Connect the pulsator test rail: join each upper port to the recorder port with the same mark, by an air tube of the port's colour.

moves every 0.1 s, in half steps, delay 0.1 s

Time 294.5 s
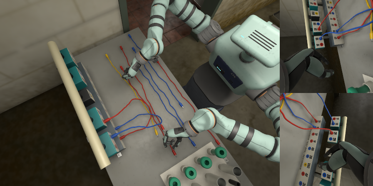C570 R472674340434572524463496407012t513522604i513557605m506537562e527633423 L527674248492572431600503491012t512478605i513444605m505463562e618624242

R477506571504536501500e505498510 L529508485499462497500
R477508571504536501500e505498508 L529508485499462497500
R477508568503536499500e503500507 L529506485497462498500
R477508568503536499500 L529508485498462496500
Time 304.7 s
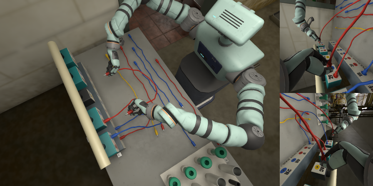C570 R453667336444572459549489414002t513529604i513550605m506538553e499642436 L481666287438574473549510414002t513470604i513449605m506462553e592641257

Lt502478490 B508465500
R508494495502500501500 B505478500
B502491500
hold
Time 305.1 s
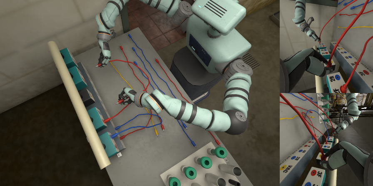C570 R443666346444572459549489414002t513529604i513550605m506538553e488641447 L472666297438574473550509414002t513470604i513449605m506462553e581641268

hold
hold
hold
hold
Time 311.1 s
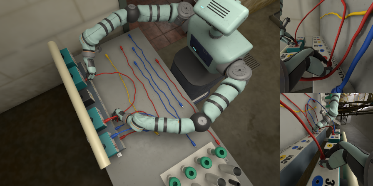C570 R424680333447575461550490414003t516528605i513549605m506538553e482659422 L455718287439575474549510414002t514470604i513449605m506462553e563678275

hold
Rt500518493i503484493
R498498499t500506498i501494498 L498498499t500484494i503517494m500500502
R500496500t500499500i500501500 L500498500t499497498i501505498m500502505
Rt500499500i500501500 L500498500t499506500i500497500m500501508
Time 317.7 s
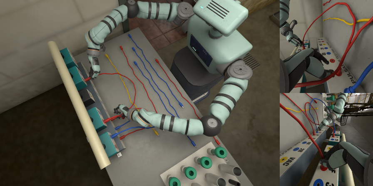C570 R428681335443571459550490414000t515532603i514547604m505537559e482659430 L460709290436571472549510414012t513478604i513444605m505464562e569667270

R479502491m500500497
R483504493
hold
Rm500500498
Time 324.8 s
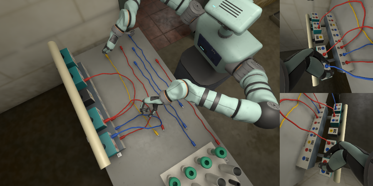C570 R444673375433572518471496404012t513522604i513556605m506536563e504640459 L502673282478572434596504472012t512478604i513444605m505464562e600627274

R481506543502538501500 L526506479497464498500
R481506543503536499500 L527508477498464496500
R481508543504536501500 L527508477499464497500
R483508541504538501500 L526508479499464497500
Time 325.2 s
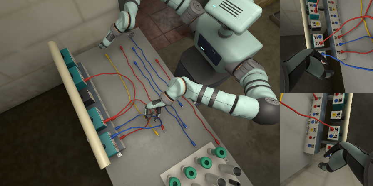C570 R440675385440571537445498416012t513522604i513556605m506536563e504639458 L508675277498571430600502499012t512478604i513444605m505464562e598624277

R483508541503538499500 L525508476498464496500
R481506543503538499500 L525508476497466498500e479488522
R481508543504536501500 L526510479498466499500
R484516540503534502500 L525516480499468497500
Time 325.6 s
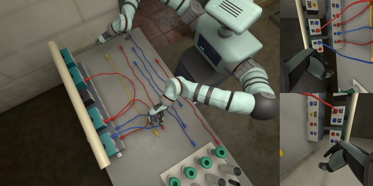C570 R436677394452571552426499433012t513522604i513556605m506536563e504639456 L513677272515570431597501523012t512478604i513444605m505464562e596622280

R486538529502526501500 L518538483499476497500
R492560516503516499500 L512562489498484499500
R497582508 L506582494498492499500
R502598504500502500500e484532485 L503596499
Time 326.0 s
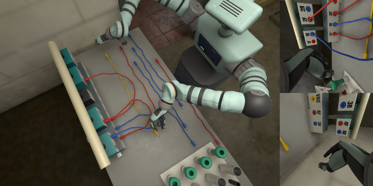C570 R433688400462570561416500446012t513522604i513556605m506536563e501641453 L517688269528570434592500539012t512478604i513444605m505464562e590624282

R504602501e482534481 L503602502
R503598499e482542476 L504600501
R503584499e484538477 L504586501
R504566501 L504568501
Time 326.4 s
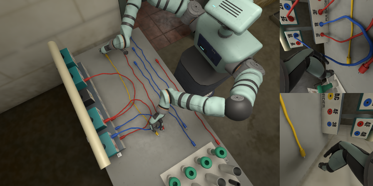C570 R433711400462570561415500447012t513522604i513556605m506536563e498649450 L517711269528569434592500539012t512478604i513444605m505464562e582634281

R504538501 L502538501
R503512502 L502514501
hold
R503496499
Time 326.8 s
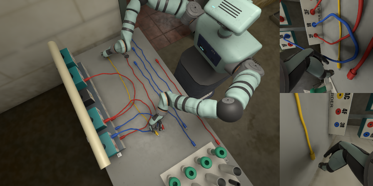C570 R433719400462570561415500447012t513522604i513556605m506536563e497653448 L517719269528569434592500539012t512478604i513444605m505464562e578640281

Li499501500
Li499501501
hold
Lt501500500
L504496501
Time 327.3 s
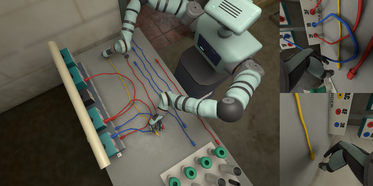C570 R433719400462570561415500447012t513522604i513556605m506536563e496653448 L517719269528569434592500539012t512478604i512444606m505464562e578640281

L506496499
Li500500499
R503496499
hold
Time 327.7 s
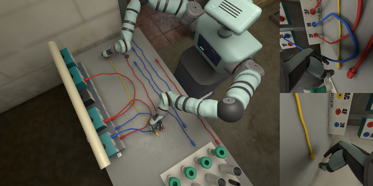C570 R433719400462570561415500447012t513522604i513556605m506536563e496653448 L517719269528570434592500539011t513478604i512444606m505464562e579640281

hold
R506506499500498500500 L499508497500488500500
R506518499500496500500 L497520491500478500500
R504526498502494501500 L495528490500472500500
R503528495 L497532491502472501500
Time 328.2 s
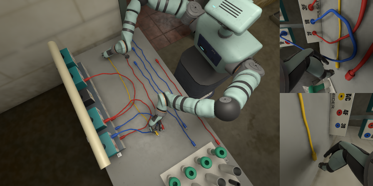C570 R434721400461570560416500445012t513522604i513556605m506536563e496655448 L517721268534570436589500546011t513478604i512444605m505464562e576642282

R504528498499498502500 L499528494501482503500e480538506
R504520501499498502500t500503500i500498500 L502522497t500497500i501502500e491534496
R504510501t500505500i500496500 L503512499t500495500i501504500e495522497
R503504499i500496500 L504506501e497514498
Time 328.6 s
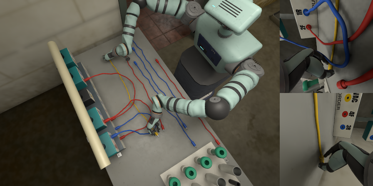C570 R434728399459569559418500443011t513523604i513556605m506536563e495658446 L516728267542570442581500559011t513478604i512444605m505464562e571648284

Rt500504500i500495500 L503502499t499496500i500504500e496512499
Rt500504500i501495500 Lt499496500i500504500
Ri500499500 Lt500496500i500505500
Rt500507498i501492498m500500499 Lt500501500i500504500
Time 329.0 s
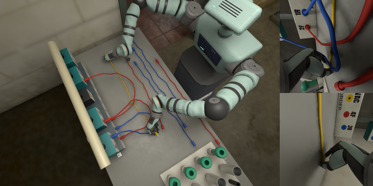C570 R434729399459569559418500443005t513527605i513552606m506536563e495658446 L516729267541570442581500558005t512473605i513447606m505464562e571650284

Rt502516494i503484493m500500497 Lt501491497i502510497m500500499
R503494499t503522490i505476489 L503496499t502481493i503519492m500500497
R505484496i504478489m500500497 L502486501t503474489i505525488
R507470493t503523491i504478490m500500497 L500472507m500500497
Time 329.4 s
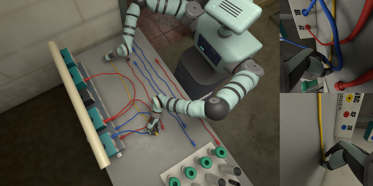C570 R434729399459569559418500443002t513529604i514550605m506536560e495658446 L516729267541570442581500558003t513472604i513450605m505463561e571649284

R509452489 L497454512m500500497
R512444489m500500497 L494444513
R510458492 L496458509m500500497
R506478494 L498476506
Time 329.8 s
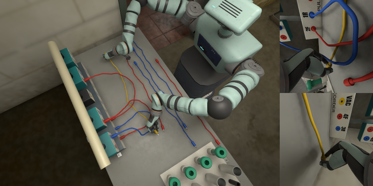C570 R436719397459569559418499443002t513529604i513550605m506536557e496654447 L514719269541570442581500558002t513471604i513450605m505463558e573643285

R502490497t503522490m500500497 L499490502
Lm500500498
hold
hold
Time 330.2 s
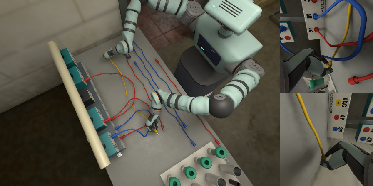C570 R436718396459569559418500443002t513529604i513550605m506537554e496653447 L514718269542570442581500558002t513471604i513450605m505463556e573643285

Rm500501499 Lm500499498
hold
R503496499
R504496501 L503496502
R518492505 L513492509
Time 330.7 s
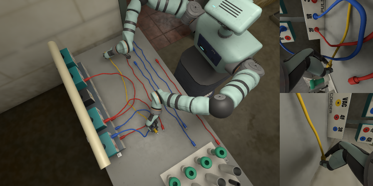C570 R436718396459569559418500443002t513529604i513550605m506537553e496653447 L514718269541570442581500558002t513471604i513450605m505462553e573643285

R536488514e506488513 L526488519
R563480524e511478527 L544482536
R585476531 L561476549
R593474537 L569474555
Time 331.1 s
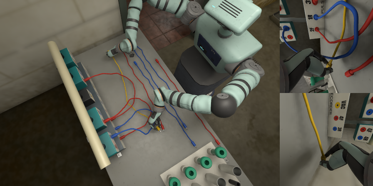C570 R446715400458569559418499443002t513529604i513550605m506538553e499649455 L521715275541570442581501558002t513471604i513450605m505462553e575636286

R595472538501500498500 L568472554
R582462528502496497500 L556462549501506498500
R567448515505488496500 L543448540501514498500
R545430501508480498500 L525430528503522499500
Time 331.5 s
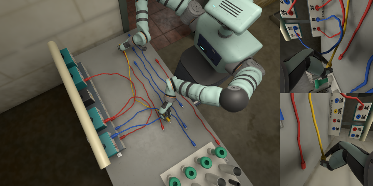C570 R463709407458570558419500441002t513529604i513550605m506538553e504646463 L533710285539570441583501556002t513471604i513450605m505462553e579628289

R527416489509474497500 L510414518503530502500
R518408483509470497500 L501408513503536502500
R516410479509468497500e525476521 L498410511502536501500
R513424470509468497500e516476505 L489424510502536501500
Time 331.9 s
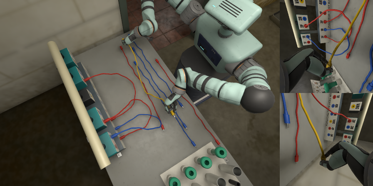C570 R469692405448567553432505427002t513529604i513550605m506538553e510642471 L535692290525572435593501536002t513471604i513450605m505462553e593620284

R507440457509468497500 L477440509502536501500
R501460443509468497500 L465460510502536501500
R497474431509468497500 L455474511502538504500
R498482427509468497500 L451482509502538504500
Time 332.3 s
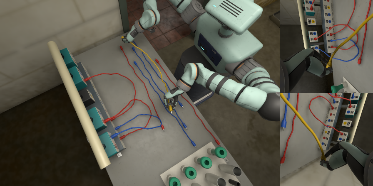C570 R470679395438565544452513413002t513529604i513550605m506538553e511637470 L529679293505573432600501509002t512471604i513450605m505462553e602621278

R501482426508468498500 L453484510503538502500
R502480427508466498500 L452482511503538502500
R502480427508466498500 L452482511502538504500
R499482428507468497500 L452484511502538504500
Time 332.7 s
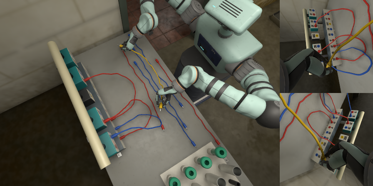C570 R469676378430564532476521405002t513529604i513550605m506538553e507635460 L517676295485574434598503480002t512471604i513450605m505462553e603626273

R498484427508468495500 L451484509503538502500
R498482427509466497500 L450484508503538502500
R498480427508466498500e488496445 L450484510503538502500
R499480428508468498500 L452484511503538502500
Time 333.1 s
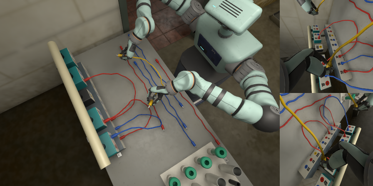C570 R468673361426564518501528404002t513529604i513550605m506538553e504634448 L505672297466575443588505453002t512471604i513450605m505462553e602631271

R498480430508468498500 L452484511503538502500
R498482430508468498500 L450484510503538502500
R497482428507468497500 L448484509502538504500
R497482431507468497500 L451484509502536504500
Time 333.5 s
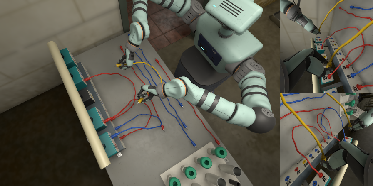C570 R468669344424565504525534409002t513529604i513550605m506538553e502634435 L493669300450575457571507430002t512471604i513450605m505462553e597635271

R500484438508470498500 L457484508502532504500
R501486455506478499500 L470486506502524504500
R500490474503488499500 L482490505501516503500
R502492489500494500500 L494494506499508502500
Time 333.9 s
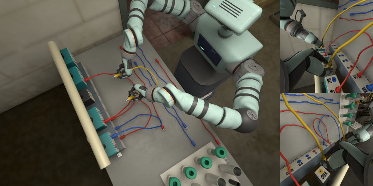C570 R467666330427567492544539419002t513529604i513550605m506538553e501636422 L483666301440575472553510416002t512471604i513450605m505462553e589642272

R504496501499498502500
hold
hold
hold
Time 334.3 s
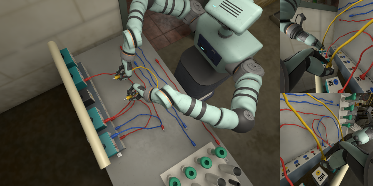C570 R467666329426567490546539420002t513529604i513550605m506538553e502637420 L482666302439575474549510414002t512471604i513450605m505462553e588643272

hold
R501496503
R499496504 L502498504
R501498503
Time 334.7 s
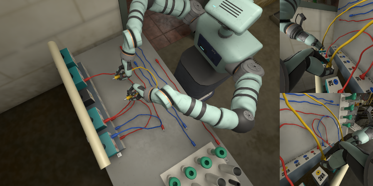C570 R466666329426567490546539420002t513529604i513550605m506538553e501637421 L482666302439575474550510414002t512471604i513450605m505462553e588643272

hold
L502496501
hold
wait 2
B501496500
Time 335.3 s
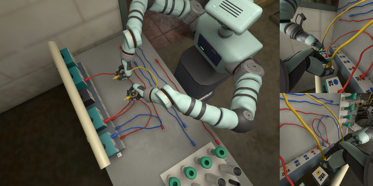C570 R466666329426567490546539420002t513529604i513550605m506538553e501637421 L482666302439575474550510414002t512471604i513450605m505462553e588643272

B505485500
B510471501
B515459501
B517452501
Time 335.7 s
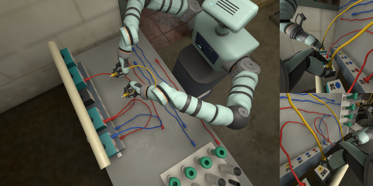C570 R461666334426567491546539420002t513529604i513550605m506538553e496637425 L476666307439574474550511414002t512471604i513450605m505462553e582643277

B517452501
B515459500
B510471500
B505485500
